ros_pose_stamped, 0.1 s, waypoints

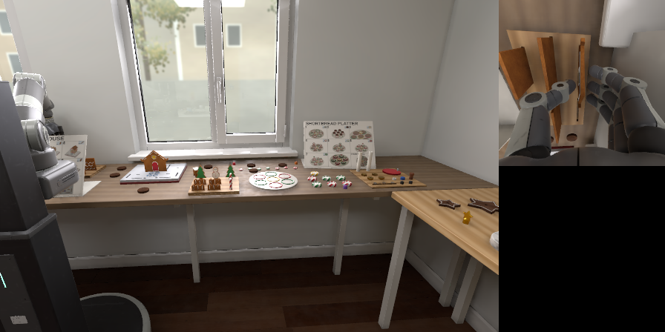R 715 365 121, 7 0 -100, 100 0 7, 21, tips 0 -23 176, 30 21 178, 0 21 178, -30 21 178. Base. Camera -807 -710 505, 95 -5 -32, -6 -100 -1
pose: {position: {x: 0.7151, y: 0.3654, z: 0.1209}, orientation: {x: 0.706, y: 0.708, z: 0.023, w: 0.023}}
gripper: {position: 0.0207}
thumb: {thumb_x: 0.0000, thumb_y: -0.0234, thumb_z: 0.1760}
index: {index_x: 0.0303, index_y: 0.0208, index_z: 0.1784}
middle: {middle_x: 0.0000, middle_y: 0.0207, middle_z: 0.1778}
ring: {ring_x: -0.0303, ring_y: 0.0213, ring_z: 0.1783}
base: {forward: 0.0000, left: 0.0000, turn_left: 0.000}

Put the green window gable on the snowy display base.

pose: {position: {x: 0.7152, y: 0.3656, z: 0.1212}, orientation: {x: 0.705, y: 0.709, z: 0.022, w: 0.023}}
gripper: {position: 0.0051}
thumb: {thumb_x: 0.0000, thumb_y: -0.0151, thumb_z: 0.1760}
index: {index_x: 0.0303, index_y: 0.0104, index_z: 0.1785}
middle: {middle_x: 0.0000, middle_y: 0.0125, middle_z: 0.1779}
ring: {ring_x: -0.0303, ring_y: 0.0110, ring_z: 0.1784}
base: {forward: 0.0000, left: 0.0000, turn_left: 0.001}
